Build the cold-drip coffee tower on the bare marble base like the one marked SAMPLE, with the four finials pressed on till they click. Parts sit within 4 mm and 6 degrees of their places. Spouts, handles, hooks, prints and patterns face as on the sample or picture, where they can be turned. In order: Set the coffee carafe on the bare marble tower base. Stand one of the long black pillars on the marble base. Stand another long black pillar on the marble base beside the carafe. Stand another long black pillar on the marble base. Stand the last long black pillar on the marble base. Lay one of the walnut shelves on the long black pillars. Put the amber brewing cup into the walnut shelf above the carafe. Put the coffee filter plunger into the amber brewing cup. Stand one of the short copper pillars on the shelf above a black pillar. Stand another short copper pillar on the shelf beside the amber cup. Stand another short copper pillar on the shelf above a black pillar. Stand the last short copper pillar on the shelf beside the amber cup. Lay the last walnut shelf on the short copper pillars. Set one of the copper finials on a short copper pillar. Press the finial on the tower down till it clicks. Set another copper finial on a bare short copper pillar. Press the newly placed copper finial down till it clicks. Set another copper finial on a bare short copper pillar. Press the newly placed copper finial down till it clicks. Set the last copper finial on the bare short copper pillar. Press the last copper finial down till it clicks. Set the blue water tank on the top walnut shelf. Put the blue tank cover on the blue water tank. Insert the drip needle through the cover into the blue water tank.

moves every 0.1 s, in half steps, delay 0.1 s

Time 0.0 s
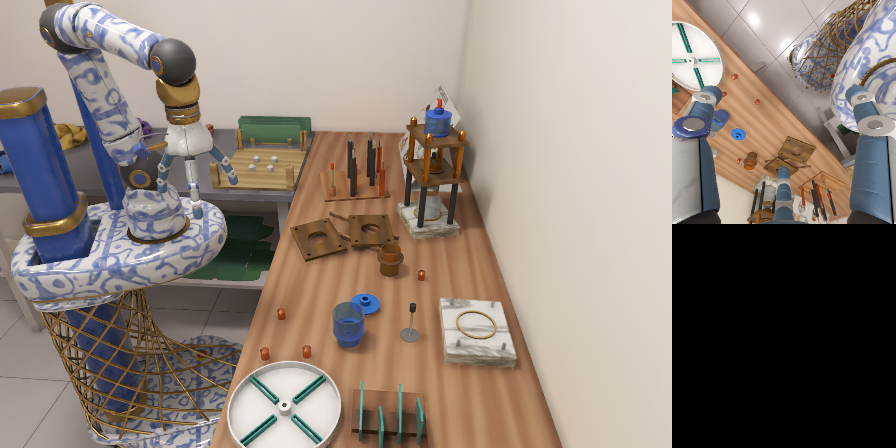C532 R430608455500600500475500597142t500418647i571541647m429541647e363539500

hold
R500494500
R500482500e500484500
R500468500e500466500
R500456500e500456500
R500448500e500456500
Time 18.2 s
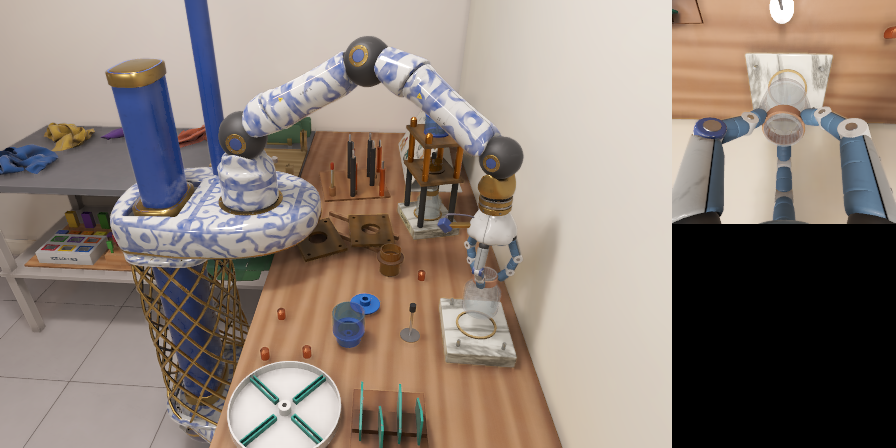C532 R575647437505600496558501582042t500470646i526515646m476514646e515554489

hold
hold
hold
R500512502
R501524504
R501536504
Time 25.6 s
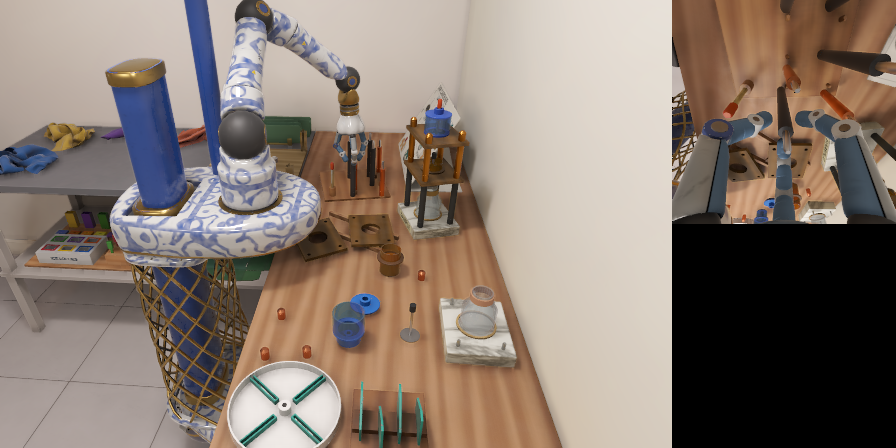C532 R509655596505600496592493461031t500476646i521512647m479512646e446545571

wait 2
Rt500504500i495498500m504498500
hold
Rt500504500i495497500m504498500
Rt500504500i495497500m504498500
Rt500504500i495497500m504498500
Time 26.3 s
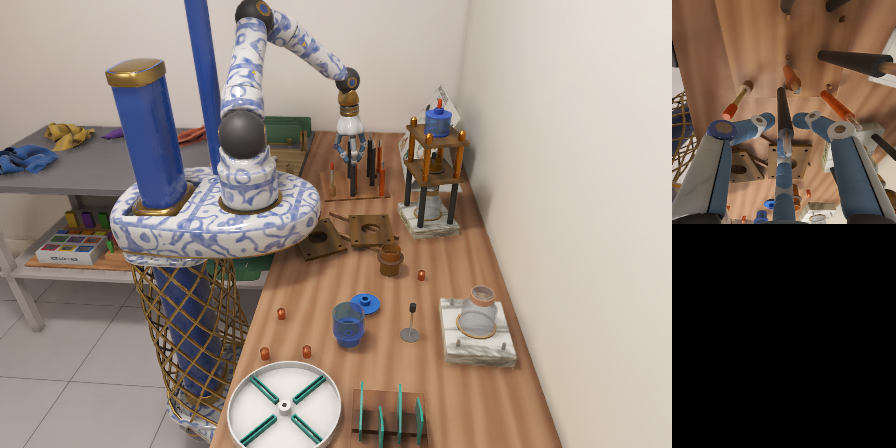C532 R509655596505600496592493461021t500481646i515509647m484510646e446545571

Rt500504500i495497500m504497500
Rt500504500i495497499m504497500
Rt500501500i498499499m501499500
Rt500505497i492495495m508496495
Rt500511494i485491490m515492491
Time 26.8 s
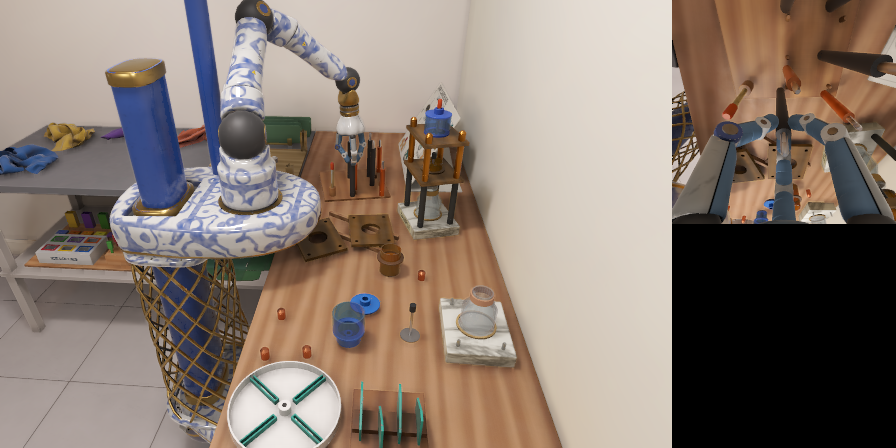C532 R509655596505600496592493461015t500484647i512507647m486508647e446545571

Rt500515492i481489487m519490488
Rt500514493m518490489
Ri482490489
hold
hold
R500486500
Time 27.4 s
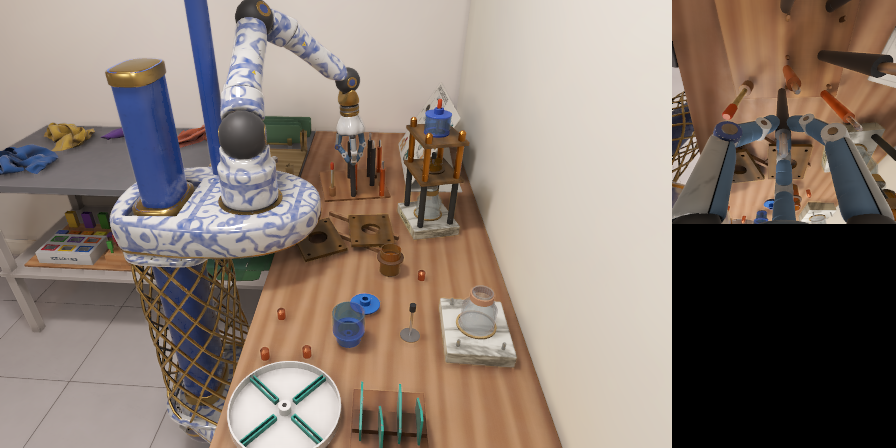C532 R509655596505600496592493461012t500485646i511506646m487507646e446545571

R500468498e487490490
R504446488
R510428473
R520422448
R530428426
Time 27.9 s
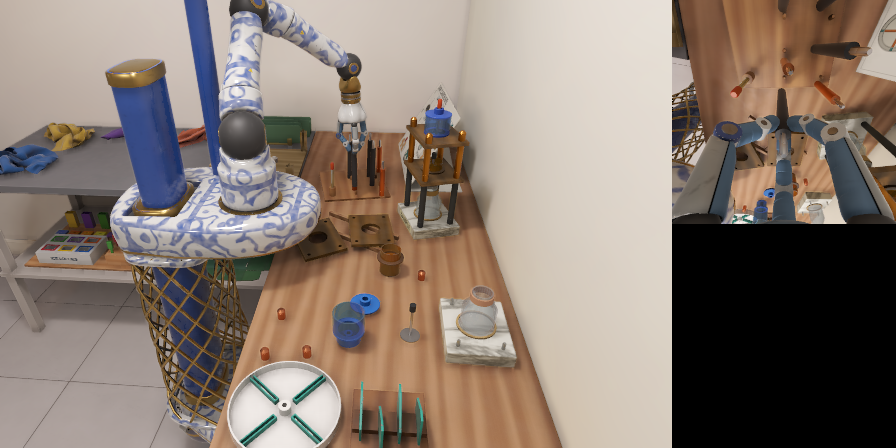C532 R511640590506600496592493461012t500485646i511506646m487507646e444537563

R536440412500498500500
R539448407e513462451
R541454401498498500500
R541458401
R542462399498496500500
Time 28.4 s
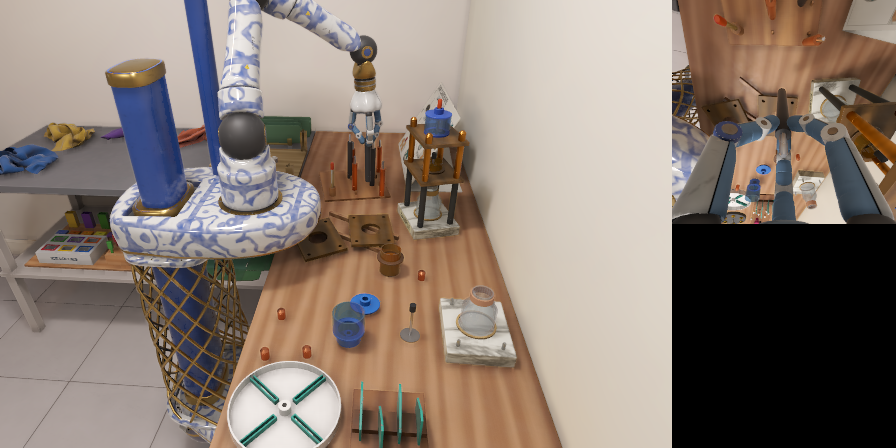C532 R523625563506600497593494463012t500485646i511506646m487507646e449526549

R540466397
R542470399498498500500
R542472397496498499500
R542474395496496499500e529492472
R542476397498496500500e532496479
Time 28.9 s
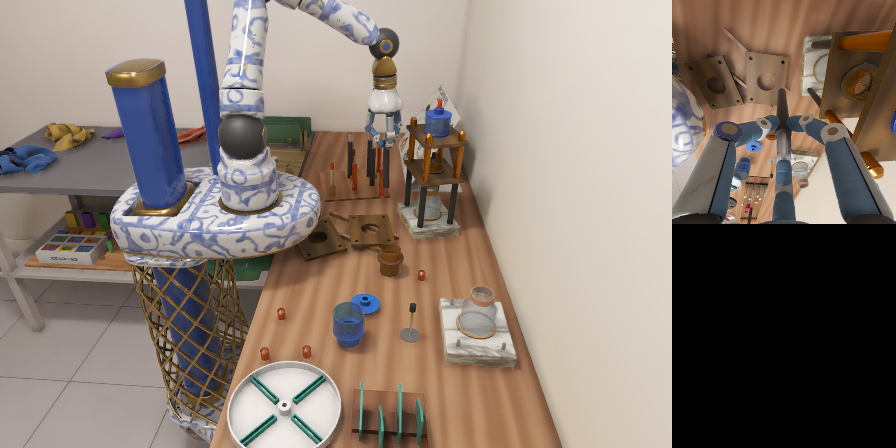C532 R534618536506600497594493466012t500485646i511506646m487507646e456521537

R542478399498496500500e536498479
R542480397498496500500e541502480
R542484395498496500500e545506483
R542484397498496500500e551510486
R544486397
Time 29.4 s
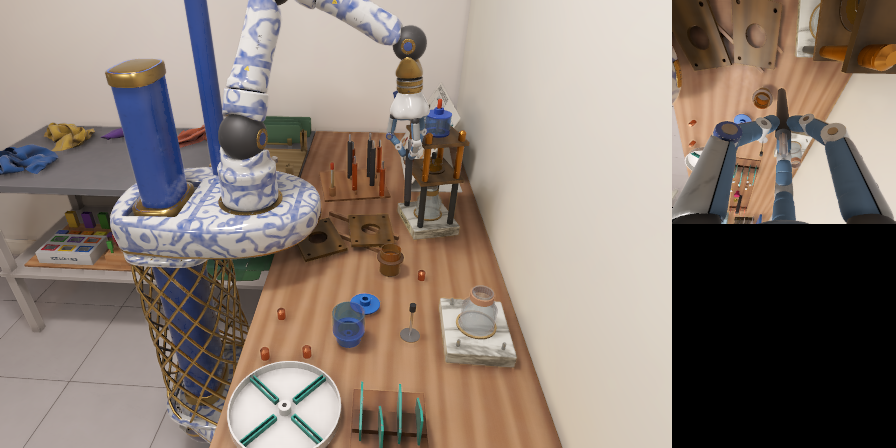C532 R545613511506600497595494470012t500485646i511506646m487507646e467521531

R542488397498496500500
R542490395498496500500
R542492395498496500500
R542496395e571528472
R545498394498496498500e572532466
